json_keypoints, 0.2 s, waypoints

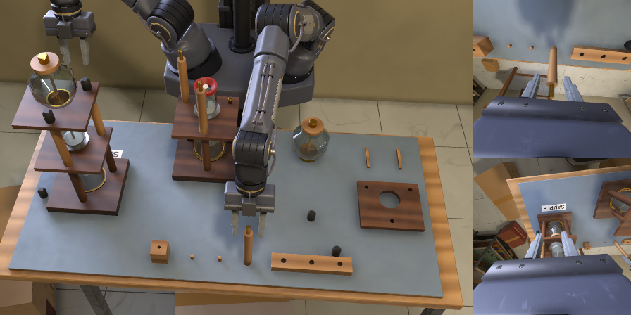R 315 -399 319, 26 0 -97, 0 100 0, 38. L 688 62 161, 34 0 -94, 0 100 0, 48. Base. Camera 1317 86 1280, -60 -5 -80, -7 100 0
{"right": {"points": [284.4, -399.4, 434.9, 315.3, -428.1, 318.9, 315.4, -370.3, 319.0]}, "left": {"points": [647.1, 62.5, 274.0, 687.9, 96.0, 161.0, 688.0, 28.1, 161.4]}, "base": [0.0, 0.0, 0.000]}

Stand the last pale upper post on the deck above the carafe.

{"right": {"points": [284.2, -398.7, 435.0, 315.3, -428.0, 319.2, 314.9, -370.1, 319.0]}, "left": {"points": [657.4, 62.5, 244.1, 697.7, 96.7, 131.2, 698.2, 28.8, 131.2]}, "base": [0.1, 0.5, 0.001]}
